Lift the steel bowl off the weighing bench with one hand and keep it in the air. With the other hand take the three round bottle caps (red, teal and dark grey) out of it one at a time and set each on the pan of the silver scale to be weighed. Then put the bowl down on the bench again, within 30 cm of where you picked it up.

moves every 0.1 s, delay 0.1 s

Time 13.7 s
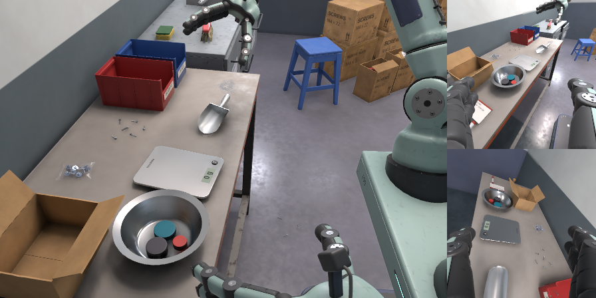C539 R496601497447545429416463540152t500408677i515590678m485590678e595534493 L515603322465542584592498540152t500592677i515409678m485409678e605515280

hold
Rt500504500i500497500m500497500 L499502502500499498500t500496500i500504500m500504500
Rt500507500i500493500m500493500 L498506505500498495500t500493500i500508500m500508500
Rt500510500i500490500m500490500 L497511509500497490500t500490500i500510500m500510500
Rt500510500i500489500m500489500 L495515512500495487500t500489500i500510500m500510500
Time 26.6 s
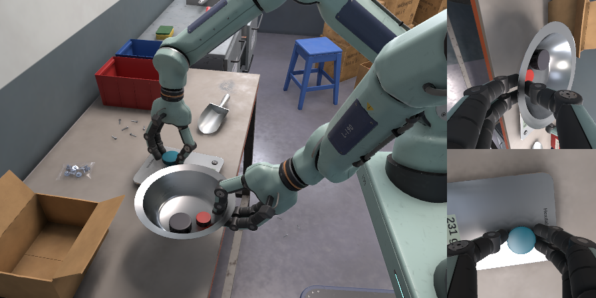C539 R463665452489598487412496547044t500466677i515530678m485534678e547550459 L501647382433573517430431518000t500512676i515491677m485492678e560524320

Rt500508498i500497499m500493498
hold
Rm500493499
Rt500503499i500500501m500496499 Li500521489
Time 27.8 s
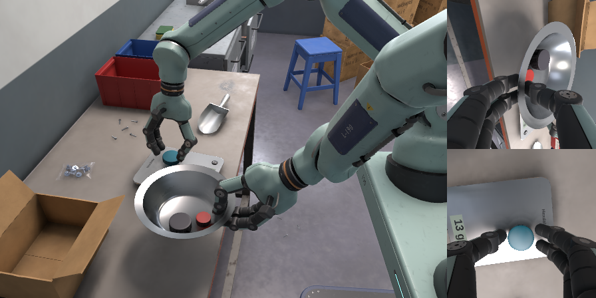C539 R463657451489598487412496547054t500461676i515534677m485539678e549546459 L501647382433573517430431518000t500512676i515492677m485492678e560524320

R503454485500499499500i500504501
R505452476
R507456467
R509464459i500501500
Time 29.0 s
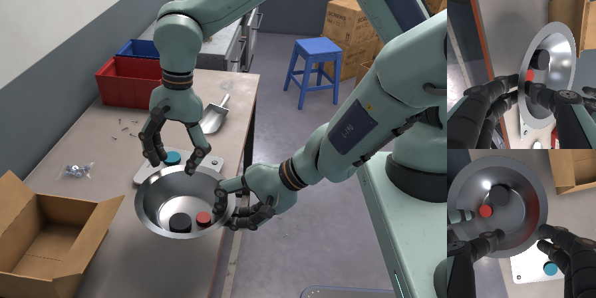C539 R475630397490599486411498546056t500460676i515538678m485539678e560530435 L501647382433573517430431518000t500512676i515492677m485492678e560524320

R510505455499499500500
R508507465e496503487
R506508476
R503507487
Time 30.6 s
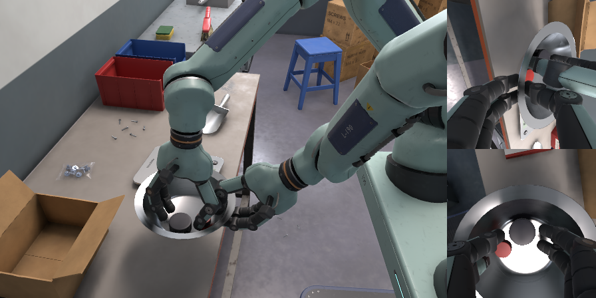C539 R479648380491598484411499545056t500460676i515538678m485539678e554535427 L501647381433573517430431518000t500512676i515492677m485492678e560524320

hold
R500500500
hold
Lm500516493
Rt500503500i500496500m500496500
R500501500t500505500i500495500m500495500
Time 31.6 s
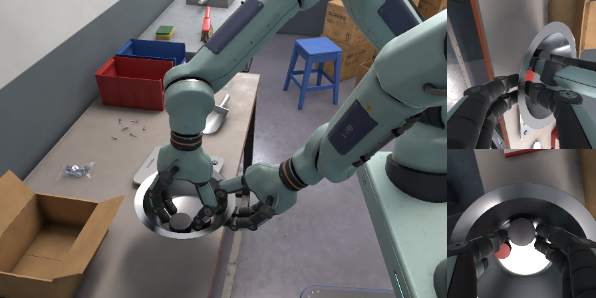C539 R479649380490598484411499545044t500466676i515532678m485532678e554536427 L501647382433573517430431518000t500512676i515492677m485492678e560524320

Rt500511497i500491498m500492498
Rt500519494i500484496m500486496
hold
R500499500t500516496i500482496
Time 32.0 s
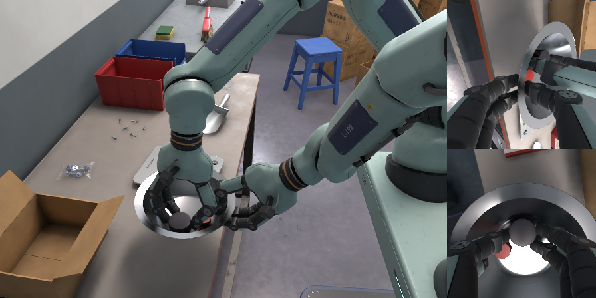C539 R479649380490598484411499545036t500470675i515533678m485525676e554536427 L501647382433573517430431518000t500512676i515492677m485492678e560524320

R500495500t500512497i500486497m500495499
R500489500t500509498i500489497m500498499
R500482501500503500500t500504499i500492498m500501500
R500475504500506500500t500503500i500493499m500502501
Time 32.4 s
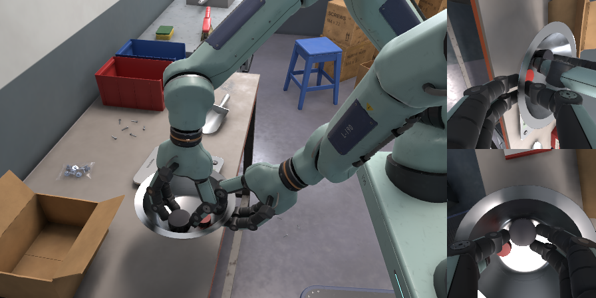C539 R479645381490598484411499546037t500469676i515533678m485526677e555534427 L501647382433573517430431518000t500512676i515492677m485492678e560524320

R500466512500512499500t500503500
R500460521500517499500
R499464532500519499500t500503499i500494498
R499473542499519500500
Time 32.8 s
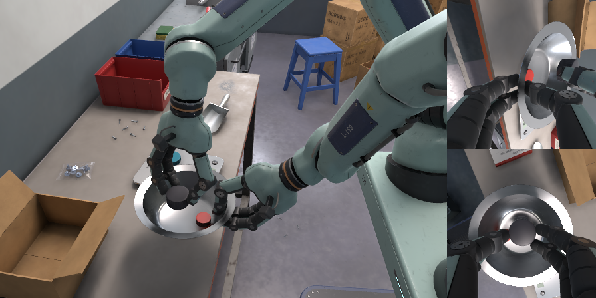C539 R479630389488598486423499564039t500468677i515532679m485527678e563528430 L501647381433573517430431518000t500512676i515492677m485492678e560524320

R499485550499520500500t500502499i500495499m500501500
R499495553500520499500
R499503553500520499500t500504499i500494499m500499500
R498510552500519499500t500506498i500492498
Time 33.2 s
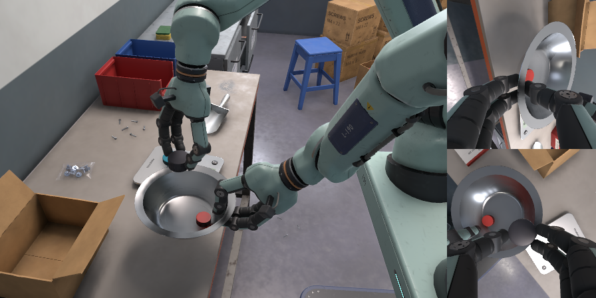C539 R478627411485598489445501584040t500467677i515532678m485528678e569524438 L501647382433573517430431518000t500512676i515492677m485492678e560524320

R498517551500519499500t500507498m500498499
R499524548500520499500
R499532542500520500500t500506499
R499539535500519500500m500499500
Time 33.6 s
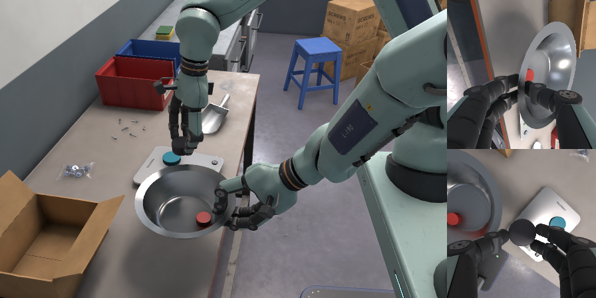C539 R478636431483598493471502596038t500468676i515532678m485526677e567525443 L501647382433573517430431518000t500512676i515492677m485492678e560524320

R500545527500519500500
R500547520500520500500
R500542512500520500500
R500534507500518500500t500505499i500493499
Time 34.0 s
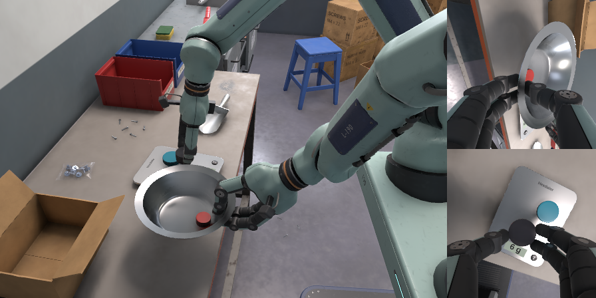C539 R478655440483598497499503600038t500468676i515532678m485526677e559531441 L501647382433573517430431518000t500512676i515492677m485492678e560524320

R500524503500512500500
R501517501500506500500t500504499m500501500
R501510500i500494498
R500506500t500503499
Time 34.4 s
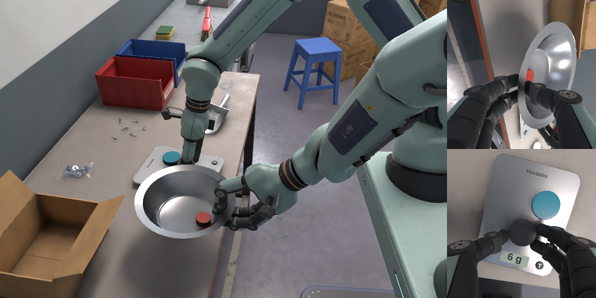C539 R478663441483599499511503599039t500468676i515532679m485527677e555535439 L501647382433573517430431518000t500512676i515492677m485492678e560524320

R500503500500500501500
R500501500t500504499i500493498 Li500522489
Rt500506499i500492499m500498500
Rt500508498i500491498m500497499
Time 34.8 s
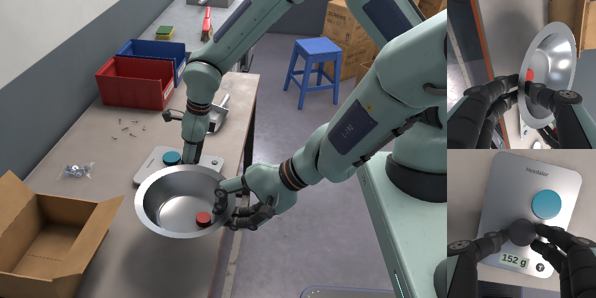C539 R478664441482598499512503599039t500468676i515532678m485527677e555535439 L501647382433573517430431518000t500512676i515492677m485492678e560524320

Ri500490498
Rt500504499i500495499m500499500
R500499500t500499500i500499500m500501500
Ri500501500m500502500
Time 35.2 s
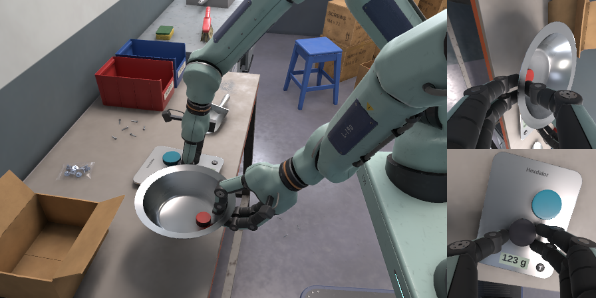C539 R478664441482598499511503599039t500468676i515532678m485526677e555535439 L501647382433573517430431518000t500512676i515492677m485492678e560524320

Rt500499500m500502500
Rt500499500i500501500m500502500
Rt500498500i500501500m500502500
Rt500494500i500505499m500506500
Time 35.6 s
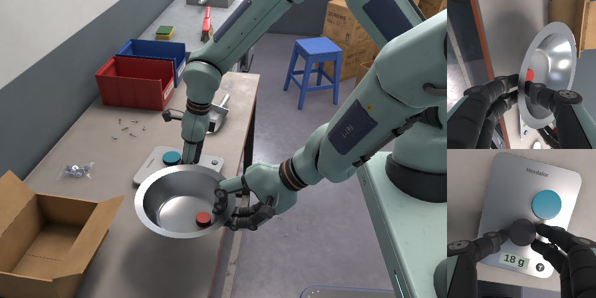C539 R478664441482598499511503599043t500466676i515534678m485528677e555535439 L501647382433573517430431518000t500512676i515492677m485492678e560524320

Rt500494500i500506500m500509501
R500499500t500501500i500498500m500502501
R500493500t500505500
R500486499t500505500
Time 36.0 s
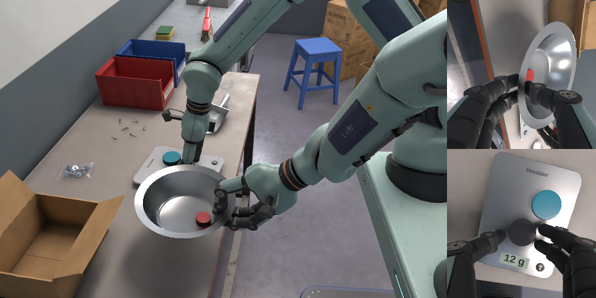C539 R477663441482598499511503599048t500464676i515535678m485533678e556534439 L501647382433573517430431518000t500512676i515492677m485492678e560524320

R501476497500501498500t500501500i500499500m500499500
R501468495500502497500t500505499i500496499m500496499
R501458490500502496500t500501500i500499500m500499500
R502452484500502496500t500502500i500498500m500498500
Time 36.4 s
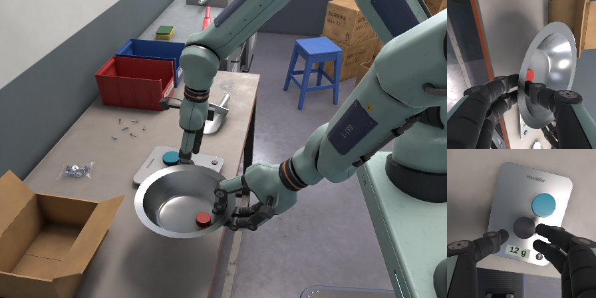C539 R478650439485599499514503599040t500468676i515532678m485530677e561530437 L501647382433573517430431518000t500512676i515492677m485492678e560524320

R504453475499502495500t500506499i500494499m500495499
R506459466499502495500t500500501i500499500m500501500
R507469458500502495500e508494484
R508478451500502495500m500503501
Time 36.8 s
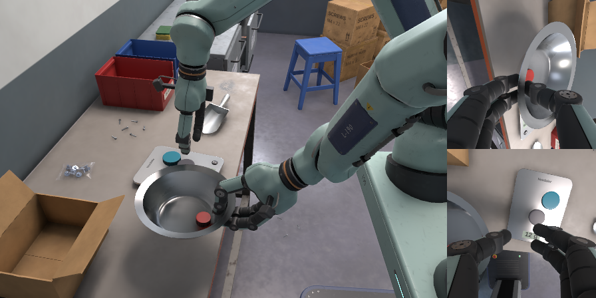C539 R480633425491600499517503599037t500470677i515530678m485529677e566525431 L501647382433573517430431518000t500512676i515492677m485492678e560524320

R508488448500502496500t500498500
R509495446499502496500
R510501446499502495500
R510504446499502495500
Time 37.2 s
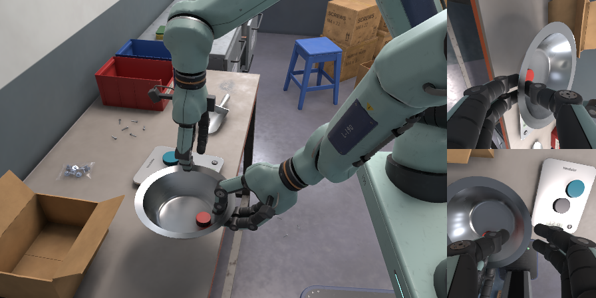C539 R484629403497600498520502598040t500468677i515530678m485531678e566526421 L501647382433573517430431518000t500512676i515492677m485492678e560524320

R508507451499502496500
R507509459499502496500
R505512472499502497500
R503513483499501497500
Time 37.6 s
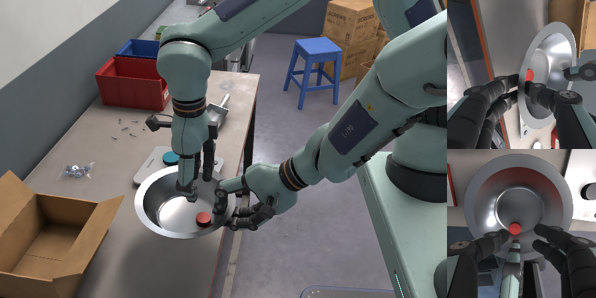C539 R487633386503600498523502597040t500468677i515530678m485531678e563530411 L501647381433573517430431518000t500512676i515492677m485492678e560524320

R501509492
hold
hold
hold
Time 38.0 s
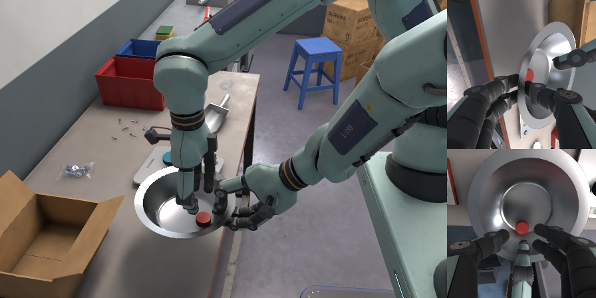C539 R487636384505600497523502597040t500468677i515530678m485531678e562531410 L501647382433573517430431518000t500512676i515492677m485492678e560524320

R501509501
R501519501
R500525501
R500524500
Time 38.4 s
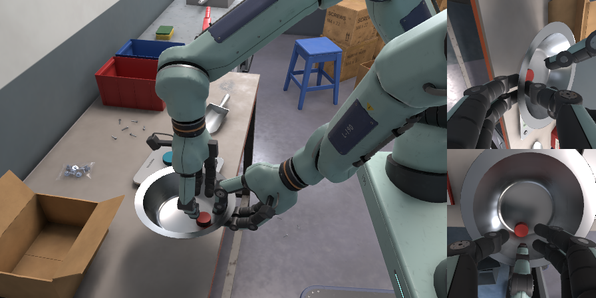C539 R487642384505600497523502597040t500468677i515530678m485531678e560533409 L501647382433573517430431518000t500512676i515492677m485492678e560524320

R501521500
R501517500
R500511500
R500507500
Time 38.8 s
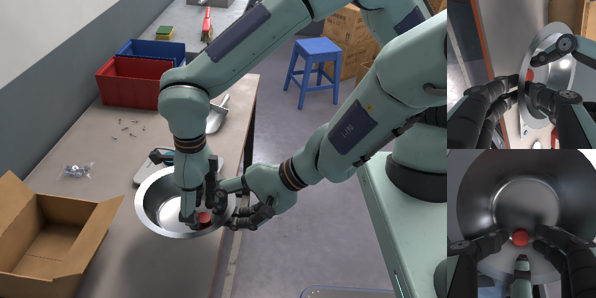C539 R487649384505600497523502597040t500468677i515530678m485531678e558535408 L501647381433573517430431518000t500512676i515492677m485492678e560524320

hold
R500501500
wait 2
Rt500504500i500497500m500496500
R500501500t500505500i500496500m500495500
Rt500505500i500496500m500495500
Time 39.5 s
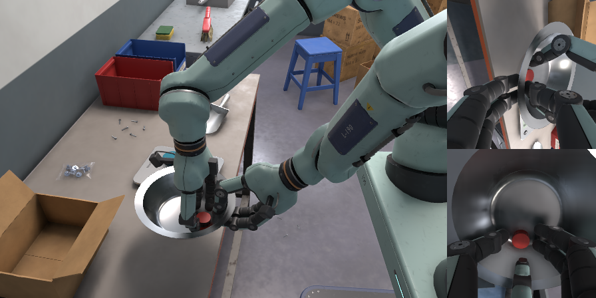C539 R487650384505600497523502597038t500469677i515530678m485529678e557536408 L501647382433573517430431518000t500512676i515492677m485492678e560524320

Rt500505500i500496500m500495500
Rt500505500i500496500m500495500 Lt500477488i500523488
Ri500496500
Rt500504499m500497499
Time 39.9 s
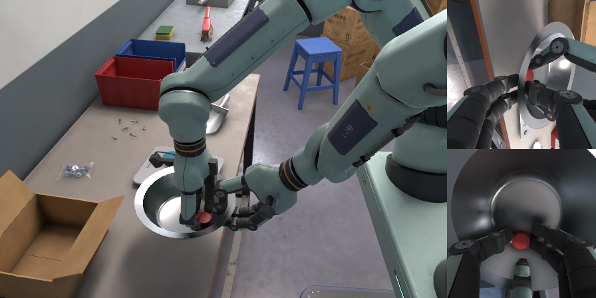C539 R487651384505600497523502597027t500475677i515525678m485524678e557536408 L501647382433573517430431518000t500512676i515492677m485492678e560524320

Rt500512495i500493497m500490496
Rt500517493i500489496m500486495
R500497500t500512495i500493497m500489496
R500493501t500510497i500496499m500486496
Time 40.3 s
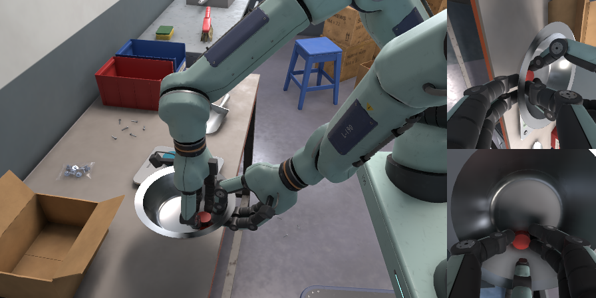C539 R487651384505600497523502597019t500479675i515516675m485525678e557536408 L501647382433573517430431518000t500512676i515492677m485492678e560524320

R498486504t500508498i500500501m500487497
R496480507501498500500t500507498m500486496
R492473512501495500500t500506498i500501501m500488497
R487467520500491500500t500505499i500502501m500489497
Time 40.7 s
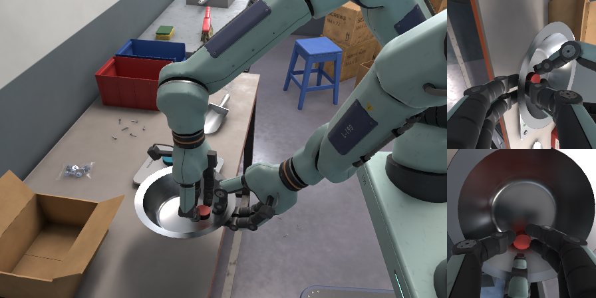C539 R486644386504600498521501598019t500479675i515515675m485526679e559533410 L501647382433573517430431518000t500512676i515492677m485492678e560524320

R482467529500489499500t500503499i500504501m500491497
R478472536500489499500t500502499i500504501m500492497
R475481539500489499500t500501500i500504501m500493498
R473489542500489499500i500503501
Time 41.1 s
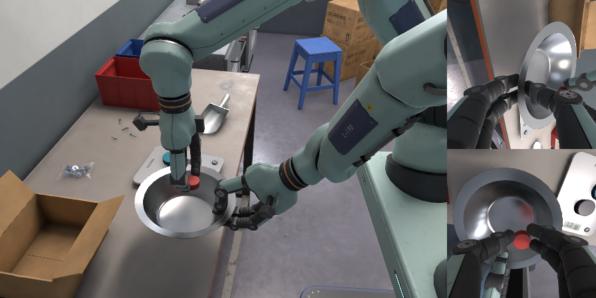C539 R478631399505600498506501600022t500477676i515519676m485525678e556534419 L501647382433573517430431518000t500512676i515492677m485492678e560524320

R473496543501489499500t500505499i500501500m500492498
R473501543501489499500t500506498i500499500
R474509541500489499500t500507498m500492498
R475518540500489500500t500506498
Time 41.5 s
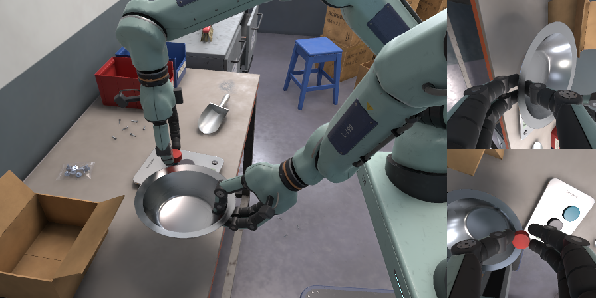C539 R467630417507600500490501599023t500477677i515520677m485524678e547543426 L501647381433573517430431518000t500512676i515492677m485492678e560524320

R478527536500489500500m500493498
R482535530501488500500t500504498i500501500
R486542522501488500500t500504499m500494499
R489546516500489500500t500503499
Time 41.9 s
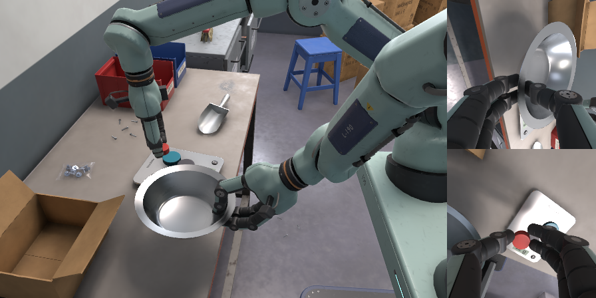C539 R459643431508600501473501596023t500477676i515519677m485524678e538554432 L501647382433573517430431518000t500512676i515492677m485492678e560524320

R493544511500489500500t500504499m500493498
R496538507500489500500t500505499m500492498
R498529502500491500500
R499520501t500504499m500493498
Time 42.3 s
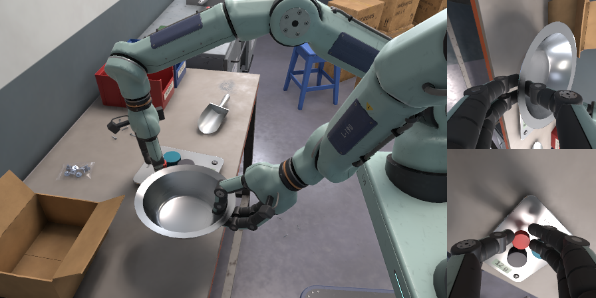C539 R456660435509600503458501591023t500477677i515520677m485524678e534563434 L501647382433573517430431518000t500512676i515492677m485492678e560524320

R500513501500498501500m500494498
R500508501t500503499i500501501m500495499
R500504500
R500502500t500502499i500502501
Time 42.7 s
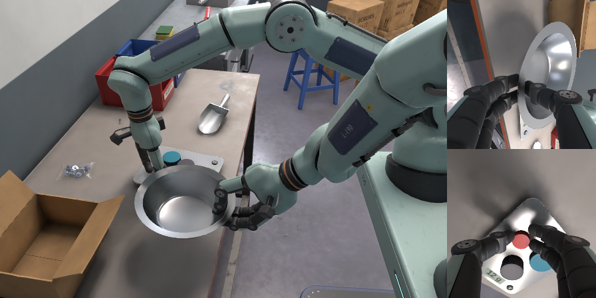C539 R456665436508600503455501589024t500476677i515521677m485524679e533565434 L501647382433573517430431518000t500512676i515492677m485492678e560524320

hold
Rt500501500m500496499
hold
Rt500503499m500494498
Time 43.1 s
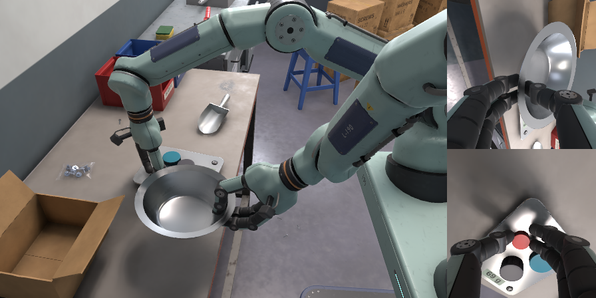C539 R456665436508600503455501590025t500476677i515522678m485524679e533565434 L501647382433573517430431518000t500512676i515492677m485492678e560524320

hold
Rm500495499
Rm500496499
Rt500501500m500498500
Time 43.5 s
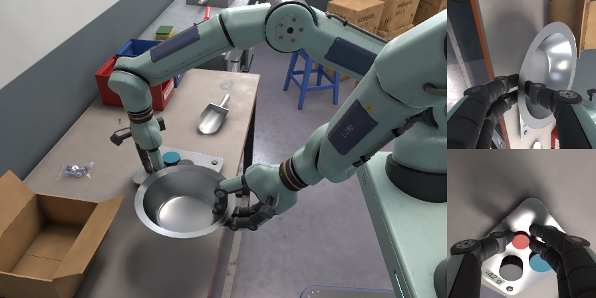C539 R456665436508600503455501590024t500476677i515522678m485524678e533564434 L501647382433573517430431518000t500512676i515492677m485492678e560524320

R501500500t500499500m500500499
R500499500m500501500
R500499500t500499500i500501500
R500494500t500499500i500502500m500501500 L496502499
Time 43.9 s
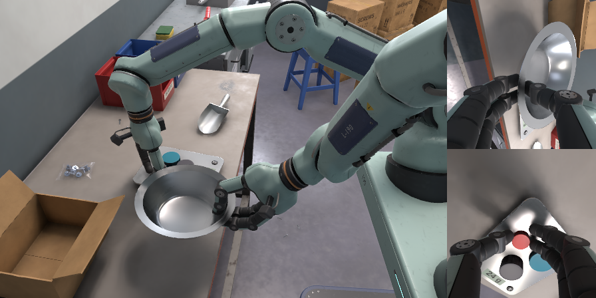C539 R456665436508600503455501590026t500475677i515522678m485525678e533564434 L501647382433573517430431518000t500512676i515492677m485492678e560524320

R501487500t500498500i500503500m500502500 L491506498500500500500
R502477501500500504500t500494500i500506500m500505500 L485511497
R504469502500500510500t500491500i500509500m500508500 L482513497500500499500
R508461504500499514500t500492500i500509500 L482516497
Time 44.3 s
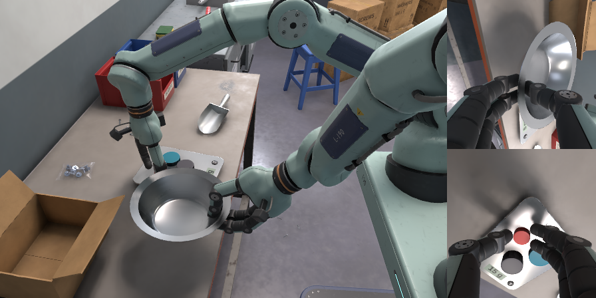C539 R456659436504600503455499589034t500471677i515526678m485528679e538555435 L497651381434573517429432518000t500512676i515492677m485492678e555527320

R512458506500499516500e542444500 L483516497500500499500
R515458509500500517500 L484518497
R518460510500500517500i500502500 L486519497501500499500
R517466510500500516500 L489518498
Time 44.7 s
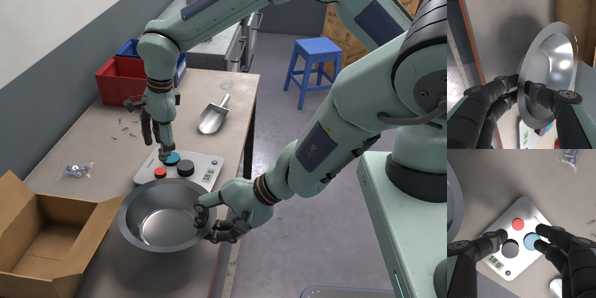C539 R461641439480598503456488589046t500465677i515533678m485534679e557533437 L489658379436575517428433518000t500512676i515492677m485492678e548533321

R514475509500499513500 L493515499
R509484505500499509500 L496510500500500500500
R504493502500500504500 L499506500
L500504500
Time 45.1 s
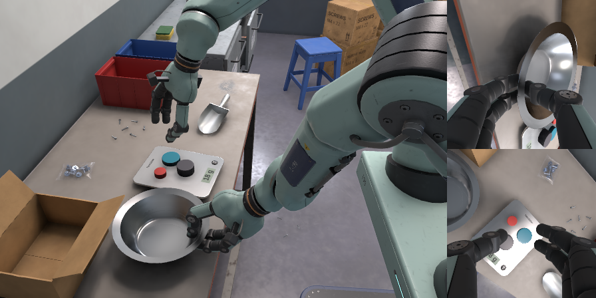C539 R465632442464593503458481589047t500465677i515534678m485534679e569524441 L487664379437575517427434518000t500512676i515492677m485492678e544537321

hold
hold
hold
L501499500500500500500t500482491i500517491m500512495
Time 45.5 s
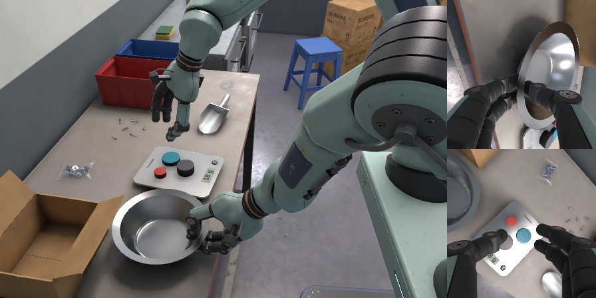C539 R465632442464593503458481589047t500465677i515534678m485534679e568524440 L487665379436575517427434518000t500512676i515492677m485492678e543537321

Lt500494497i500506497m500504498
Lt500501500i500499500m500499500
L501499499
L501499499i500499500m500499500
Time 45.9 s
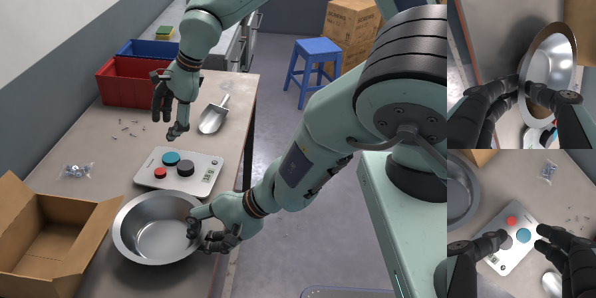C539 R465632442464593503458481589047t500465677i515534678m485534679e568524440 L487665379437575517427434518001t500514677i515491677m485491678e544537321

L501498500t500500499m500499500
L502497500t500502500i500498500m500497500
L504495499t500507500i500493500m500491500
L507491498t500511500i500488500m500488500
